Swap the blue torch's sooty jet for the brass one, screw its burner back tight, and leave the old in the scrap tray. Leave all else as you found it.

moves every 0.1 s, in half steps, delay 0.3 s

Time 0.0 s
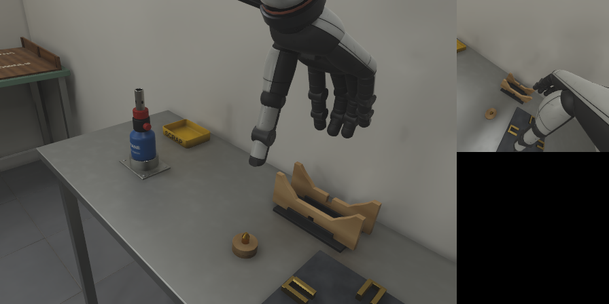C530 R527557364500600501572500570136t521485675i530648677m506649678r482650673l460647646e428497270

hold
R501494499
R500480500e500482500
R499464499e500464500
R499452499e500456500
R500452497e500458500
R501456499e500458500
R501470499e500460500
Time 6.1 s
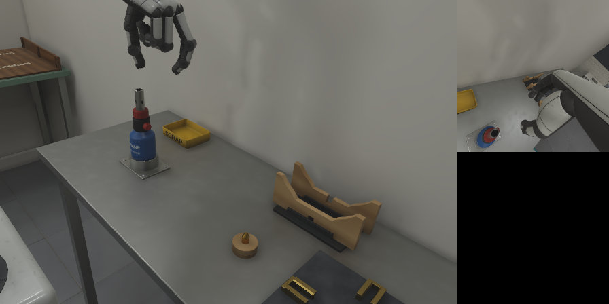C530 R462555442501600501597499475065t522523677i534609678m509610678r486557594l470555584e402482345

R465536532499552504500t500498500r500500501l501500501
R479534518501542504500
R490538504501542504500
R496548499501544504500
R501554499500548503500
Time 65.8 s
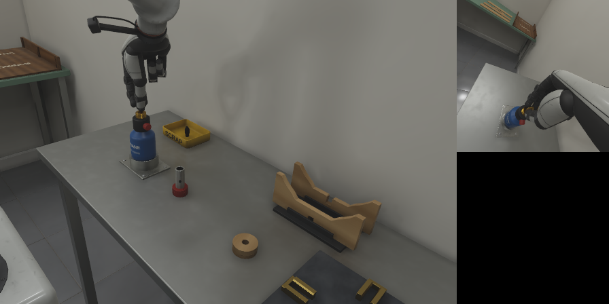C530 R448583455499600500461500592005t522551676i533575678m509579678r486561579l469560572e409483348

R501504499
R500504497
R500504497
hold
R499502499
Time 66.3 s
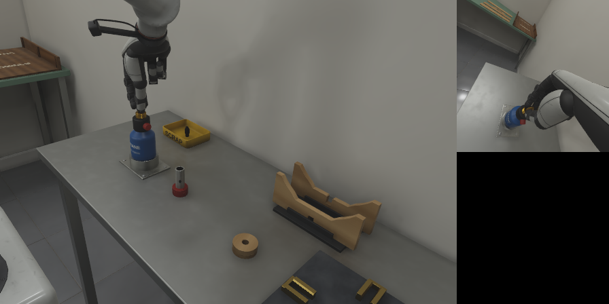C530 R448585455499600500461500592005t522551676i533575678m509579678r486561579l469560572e409483349

R500502497
hold
hold
hold
Rt499503499i500499500m500498499
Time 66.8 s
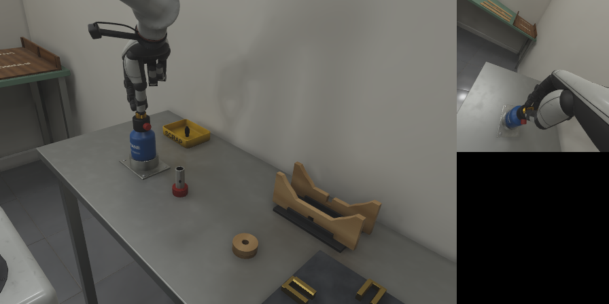C530 R448586455500600500461500592005t522551676i533575678m509579678r486561579l469560572e409483349

R499500499500498500500t500500501i500500501m500499500
R499500499500496500500t500499500i500501500m500501500
R500498497t500499500i500502500m500502500
R500488497t500498499i500503499m500503500
R500474497t500497500i500503500m500503500
R503456494t500492500i500512500m500509500r500497504l501497503
R510448487t500487500i500517500m500514500r500495505l500498504
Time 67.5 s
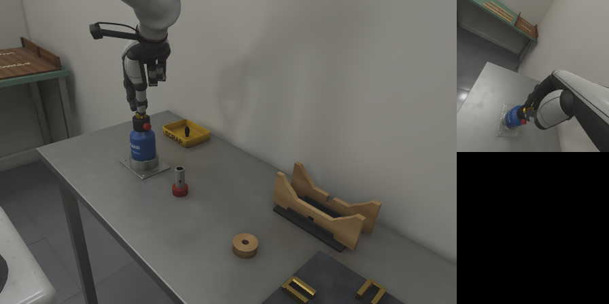C530 R448586455499600500460500592009t522549677i534577678m509581678r486561579l469560572e409483350

R528458469t500483500i500519500m500517500r500498508l501497508
R547478451500498500500t500482500i500518500m500517500r500499506l501499505
R562504435500496500500t500486500i500515500m500514500
R568526427499496499500t500493500r500500503l500500502
R569548425r500500503l500500502
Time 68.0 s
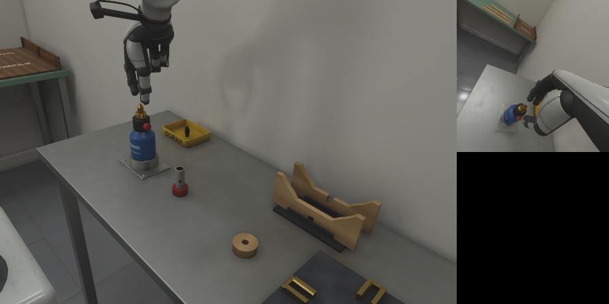C530 R452575451500600500460500591045t521533676i534598678m509599678r486557587l469556579e407483346

R565560429497496500500r500500503l500500502
R558574437r500500503l501500502
R551582446499496499500l501500502
R535582462499496499500
R520576475l500499501
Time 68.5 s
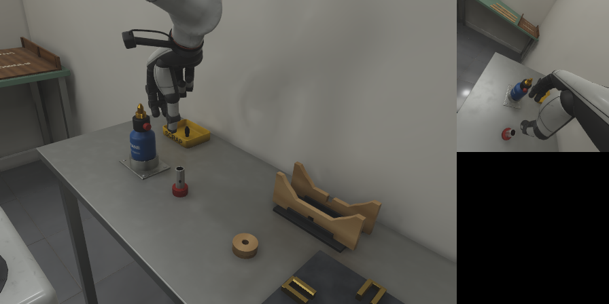C530 R469585433500600501456499590066t521523676i534610678m509610678r486557592l469556582e412483346

R509558486
R503532494
R500514497
hold
hold
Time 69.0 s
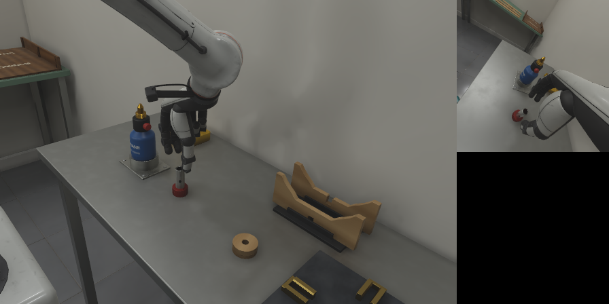C530 R477604426500600500455500589066t521523676i534610678m509610678r486557593l469555584e422486350

hold
hold
R499510499t500503500i500498500m500497500
R499524499t500505500i500496500m500495500
R499542499t500505500i500496500m500495500
R499554499t500504500i500496500m500495500
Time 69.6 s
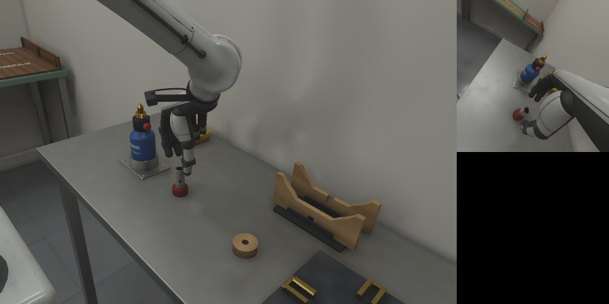C530 R477605426500600500455500589066t521523676i534610678m509610678r486557593l469555584e423486351

R499564499t500504500i500496500m500495500
R499560499i500496500m500495500
R497546497t500504500i500496500m500495500
R497528497t500504500i500496500m500495500
R499514499t500504500i500496500m500495500
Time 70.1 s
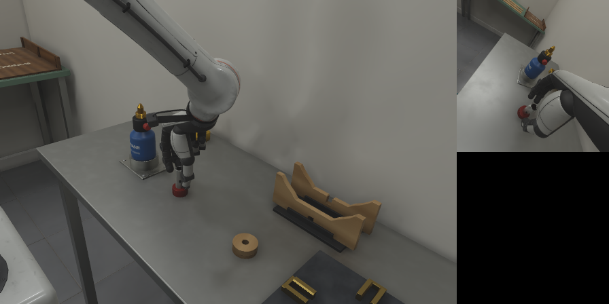C530 R476618426500600500455500589053t522529677i534604678m509602678r486557593l469555584e429489355

Rt500504500i500496500m500495500
Rt500504500i500496500m500495500
Rt499504500i500496500m500495500
Rt499504500i500496500m500495500
Rt499500500i500496500m500499500
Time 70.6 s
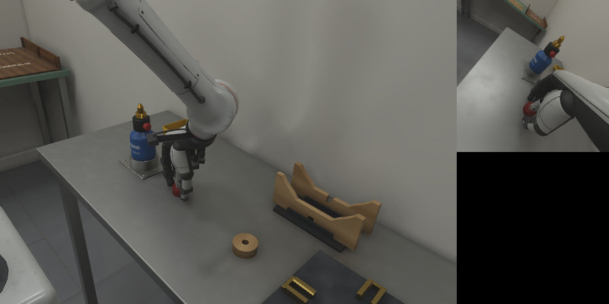C530 R476625426500600500455500589040t522535677i534598678m509594678r486557593l469555584e432491357

Ri500496500
Ri500496500
Ri500496500
Ri500496500
Rt500502500i500501500m500499500
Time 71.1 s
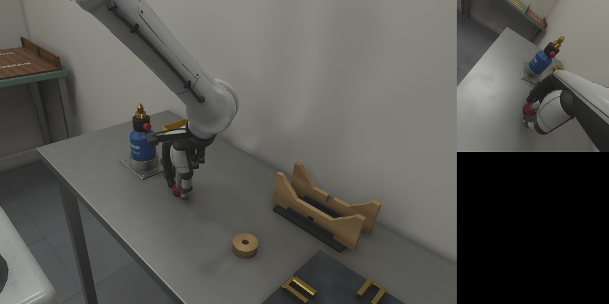C530 R476625426501600500455500589034t521536677i534591678m509591678r486557593l469555584e432491357

Rt501509498i499498499m500496498r500500499l501501499
Rt502513498i499496499m500494498r500500496l501501496
Rt501510498m500495498
Rt501511498i499495499m500494498r500500496l501501496
R499498499t501513497i499494498r500500496l501501497
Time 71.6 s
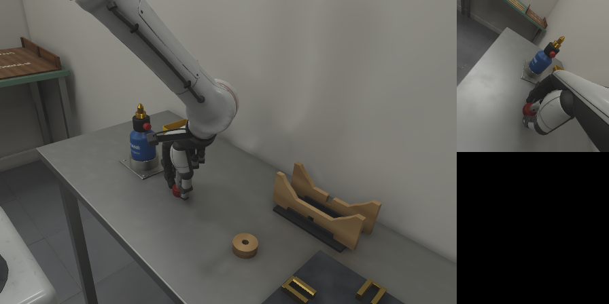C530 R476625426501600500455500589031t521537677i534589678m509590678r486557593l470555584e432491357

Rm500493498r500500496l501501497
Rt501515497i499492498m500492498r500501496l500501497
Rm500492497r500501496l500501497
R499498499r499501496l500501497
R499492499t501516496r499501496l500501497
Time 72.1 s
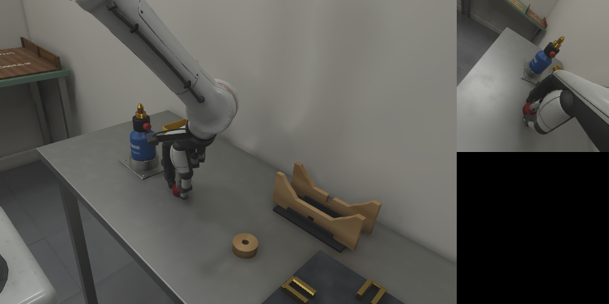C530 R476625426500600500455500589029t521539677i533589678m509590678r486557587l470557578e432491357

R499480499t501517496
R497456500500492500500r500502498l500501498
R494432503500478500500m499492497
R489410511500464500500t501518495i499491497m499491496r500502499
R480396520499454501500t502520495r499502499
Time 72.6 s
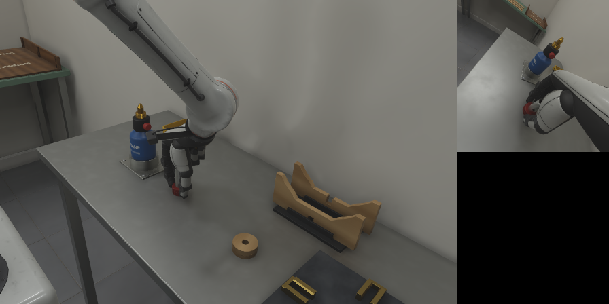C530 R476624426501600500455500589029t521539677i534588678m509589678r486558581l469559573e431490356

R472394531499450501500
R463396540499450501500
R455404548497448503500m500491497
R448410555497448503500
R442422561497450503500
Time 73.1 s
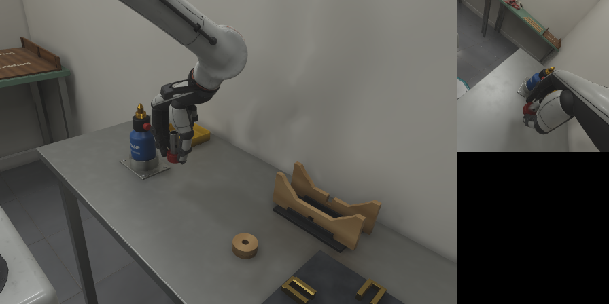C530 R472600430502600501428500569028t521539677i534588678m508589678r485561579l469560572e425488355

R435430568497450503500
R435452568497454503500
R439476563499458501500
R455506545500472503500
R474528523500486503500
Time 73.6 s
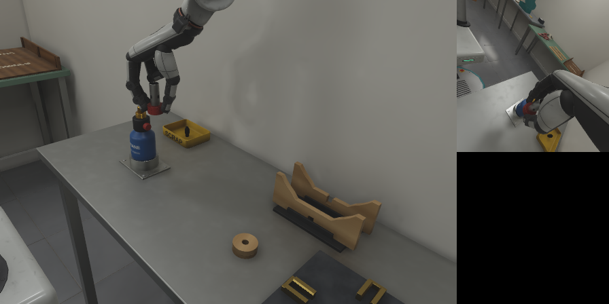C530 R458578445501600500404501529028t521539677i534588678m509589678r485561579l469560572e424490364

R490536507
R497532500
R500520497
hold
R500500497
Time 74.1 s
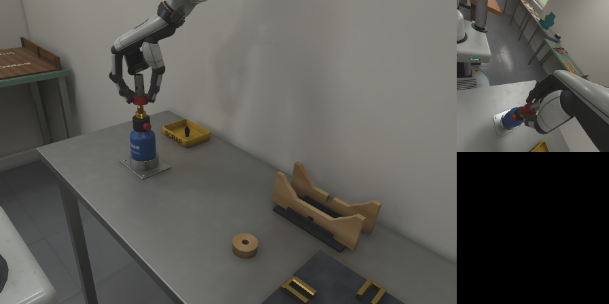C530 R448580455501600499400501507028t521539677i534588678m509589678r485561579l469560572e425495374

hold
hold
R499500496
R497504494
R497506494
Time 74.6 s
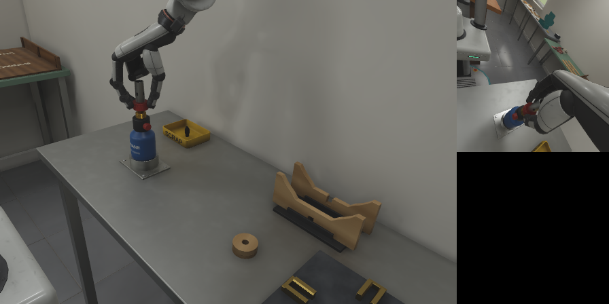C530 R448583456500600500400500507028t521539677i534588678m509589678r485561579l469560572e426495375

R499504496
R500502497
R500502497
R500502497
R500502497
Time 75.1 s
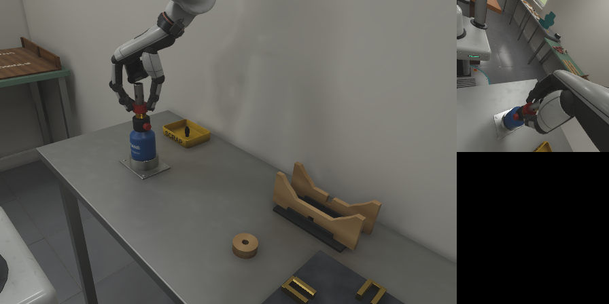C530 R447585455500600500400500507028t521539677i534588678m509589678r485561579l469560572e426495375

R500502497
R500502497
R500502497
R500502497
R499502496
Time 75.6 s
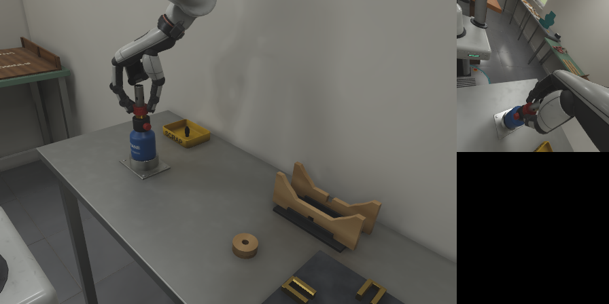C530 R447586455500600500400500507028t521539677i534588678m509589678r485561579l469560572e426495375

R499502496
R500502497
R500502497
R500502497
hold
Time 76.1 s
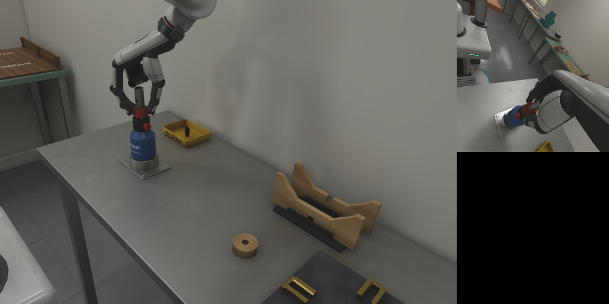C530 R447587455500600500400500507028t521539677i534588678m509589678r485561579l469560572e426496375

hold
R500502497501508499500
R500502497501518499500
R500502497500530500500
R500502497500542500500
R500502497501558499500
R500502497503570500500
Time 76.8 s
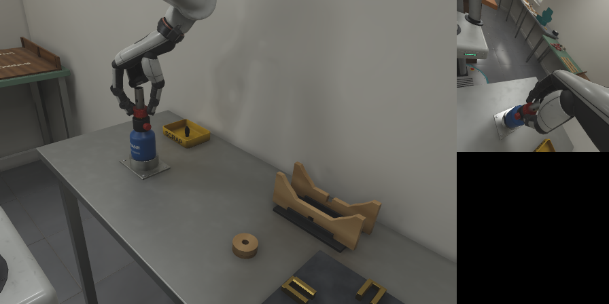C530 R448587455501600500401501514028t521539677i534588678m509589678r485561579l469560572e425495374

R500502497503586500500
R500502497503596497500
R500502497503590497500
R500502497503580497500
R500502497503574497500
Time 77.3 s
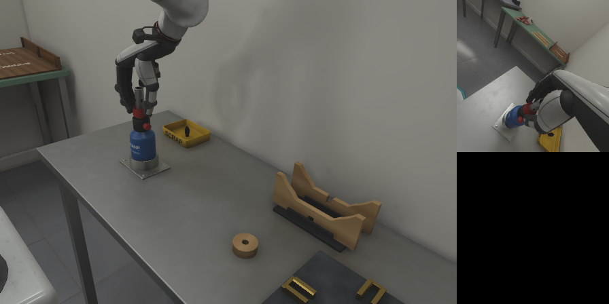C530 R447587456500600499424500565028t521539677i534588678m509589678r485561579l469560572e418488361

R500502497503560497500
R500502497503548497500
R500502497501544499500
R500502497500542497500
R500502497500540497500
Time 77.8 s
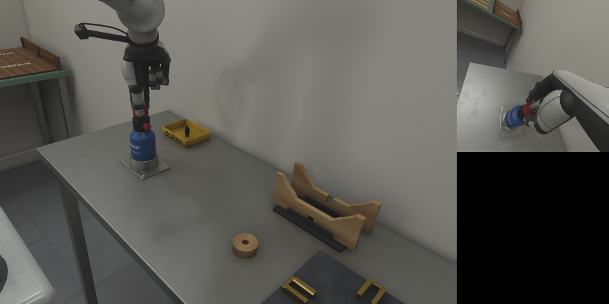C530 R448587456499600500487500599028t520539677i534588678m509589678r485561579l469560572e405482345

R500502497501538499500t504519495i498490497
R500502497501536499500
R500502497499536499500
R500502497499534499500
R500502497500534497500
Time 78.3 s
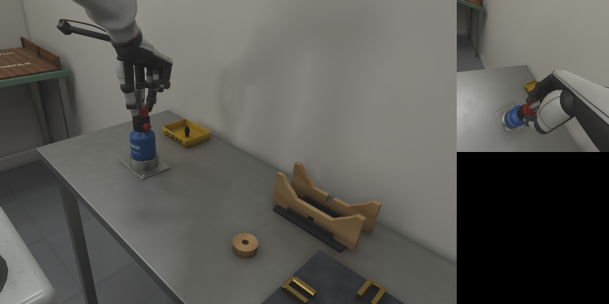C530 R448587456500600500525500597028t521539677i534588678m509589678r485561579l469560572e401482338

R500502497501534499500
R500502497500538500500
R500502497499542499500
R500502497499544499500
R500502497499546499500
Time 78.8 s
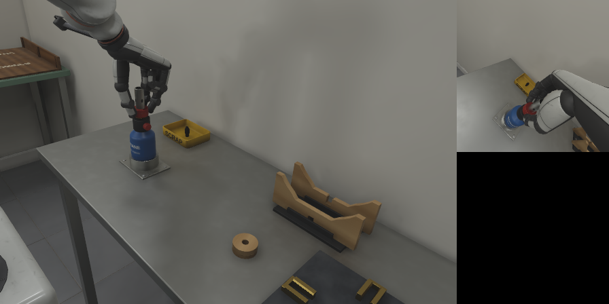C530 R448587456500600501555499584028t522539677i534588678m509589678r485561579l469560572e399482337

R501502499499550499500
R501502499499566499500t501519495
R501500499499586499500
R501500499499598499500
R503502497499602499500
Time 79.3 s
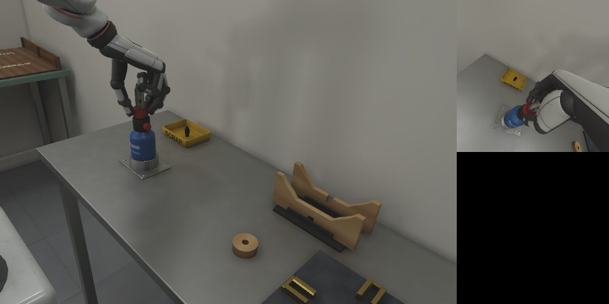C530 R448587456500600501584500554028t522539677i534588678m509589678r485561579l469560572e400482341

R501500496499606499500
R501500496499606501500
R501502496499606501500
R500502497499606501500
R500502497499606501500
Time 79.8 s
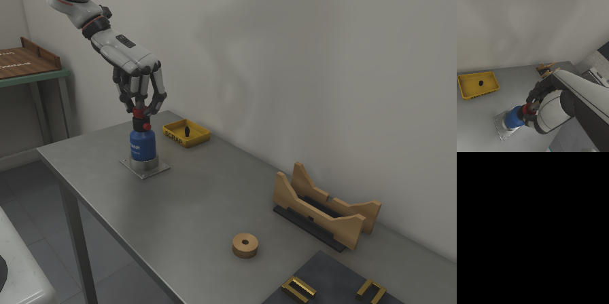C530 R448587455501600501595500469028t521539677i534588678m509589678r485561579l469560572e403486364

R500502497499608501500
R500502497500608503500
R500502497500608503500
R500500497500592503500
R500500497500570503500
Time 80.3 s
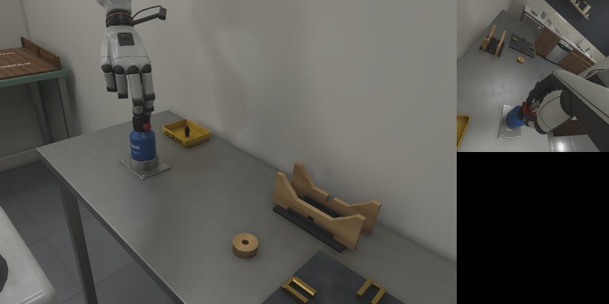C530 R448588455501600501526500403028t521539677i534588678m509589678r485561579l469560572e411499387

R499500496501542501500
R500500497501516501500
R500500497501504501500
hold
Rt503517496i498491497m500492497
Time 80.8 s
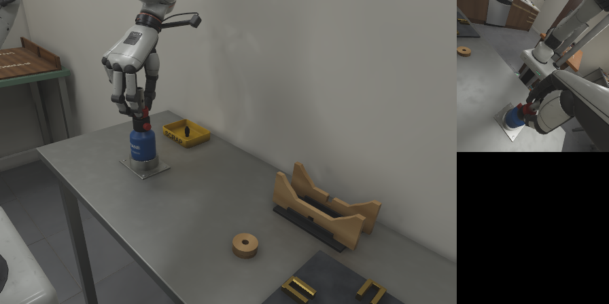C530 R448588455501600500454500411028t520539677i534588678m509589678r485561579l469560572e421505392

R500502497500498500500t501508499i499496499m500496499
R500502500500494500500t500499500i500501500m500501500
R500500500500480500500
R501502499500460500500t500498500i500501500m500501500
R500500497500434500500t500498500i500501500m500502500
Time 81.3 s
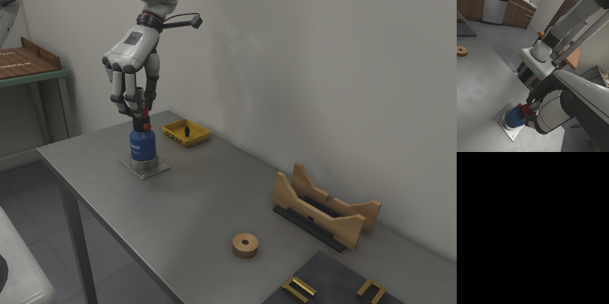C530 R448588455500600500454500411029t521539677i534588678m509589678r485561579l469560572e422506392

R500498497500410500500t500496500i500503500m500504500
R500496497501398499500t500494499i499510499m500509499r500498506l501498505
R500496497500394497500t500496500i499509500r500498505l500498504
R499496499500396497500t501499500i500505500m500504500r501497509l500497508
R499496499499396499500r500500506l500499505
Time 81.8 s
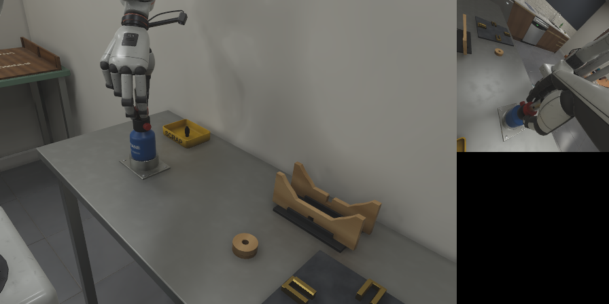C530 R448588455499600500508500400037t521535677i534593678m509594678r485561580l469560572e416503391

R499496499499394499500r500500505l500501504
R500496497501394499500t500501500r500500503l501500502
R499496496501394499500r500500503l501500502
R497496497501394499500r500500502
R497496497501398499500r500499502l501499502
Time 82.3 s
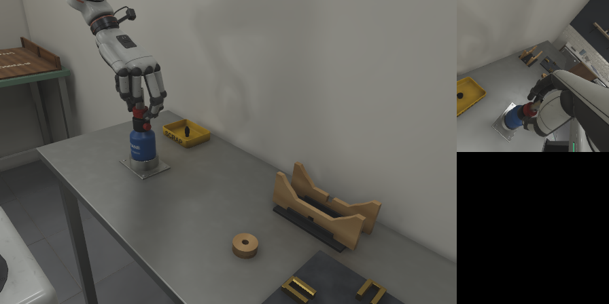C530 R448588455499600499587500451046t521533677i534600678m509600678r486558590l469557581e405490374

R497496497503398500500
R499496496503412500500
R500496494504432499500
R500498497503446500500
R500498497501450501500
